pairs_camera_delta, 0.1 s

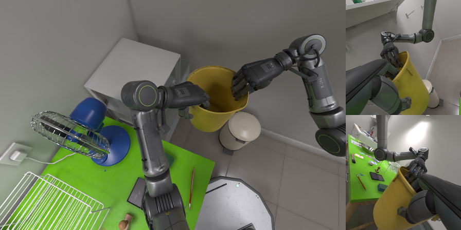R 258 -71 612, -34 51 79, -87 15 -47, 0, tips 17 46 148, 21 65 149, 5 59 147, -15 58 145, -33 61 129. L 84 -8 568, 28 38 88, -87 49 7, 30, tips 18 -33 147, 25 -80 149, 5 -81 149, -15 -81 145, -33 -84 130. Camera 1542, -4 -42 -91

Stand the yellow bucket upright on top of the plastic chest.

R: position x=+0 y=+0 z=-1 rotation rx=+0.0 ry=-0.4 rz=+0.2 thumb thumb_x=-1 thumb_y=+31 thumb_z=-14 index index_x=+2 index_y=-22 index_z=-10 middle middle_x=+0 middle_y=-4 middle_z=-2 ring ring_x=+0 ring_y=-1 ring_z=-1 little little_x=+0 little_y=-2 little_z=-1 | L: position x=+0 y=+0 z=+0 grip=-6 thumb thumb_x=+0 thumb_y=-2 thumb_z=+1 index index_x=+0 index_y=+5 index_z=+0 middle middle_x=+0 middle_y=+5 middle_z=+0 ring ring_x=+0 ring_y=+6 ring_z=+0 little little_x=+0 little_y=+5 little_z=+0
